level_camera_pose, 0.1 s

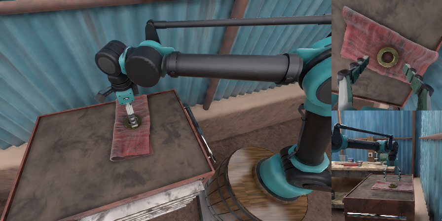R -144 465 358, 0 100 0, -36 0 93, 96. Camera 537, 0 78 63, 100 0 0
R464616339500600500464500593096

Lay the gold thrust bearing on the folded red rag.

R467606339500600500464500593096
